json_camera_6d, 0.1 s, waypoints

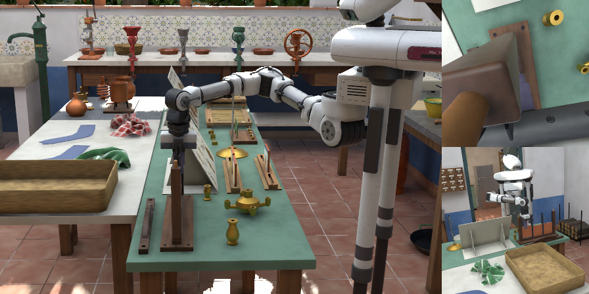R -133 70 1752, -1 96 28, 100 0 5, 7. Base. Camera 690, 1 -96 -28
{"arm": {"position": [-0.133, 0.070, 1.752], "rotation": [-0.048, -0.285, 0.957, 0.999, -0.003, 0.049], "gripper": 0.007}, "base": [0.000, 0.000, 0.000]}

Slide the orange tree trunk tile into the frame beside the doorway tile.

{"arm": {"position": [-0.133, 0.080, 1.754], "rotation": [-0.048, -0.284, 0.958, 0.999, -0.001, 0.049], "gripper": 0.021}, "base": [0.000, 0.000, 0.000]}
